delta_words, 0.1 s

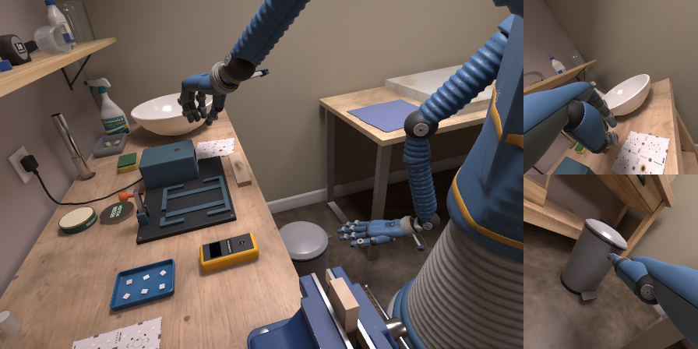R 393 1090 992, -21 97 11, -86 -24 45, 44, tips 92 165 119, 46 225 160, 8 245 163, -31 231 155. L -245 336 1000, -32 91 28, 68 42 -59, 14, tips 26 -55 198, 37 -95 200, 7 -95 199, -22 -96 194. Camera 1337, -6 51 86, 99 12 0

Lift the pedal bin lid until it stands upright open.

R left 4 up 1 near 1 open 1t500500500i501504494m500499500r500500500 L right 0 tipaway 0 open 1t500500500i500500500m500500500r500500500
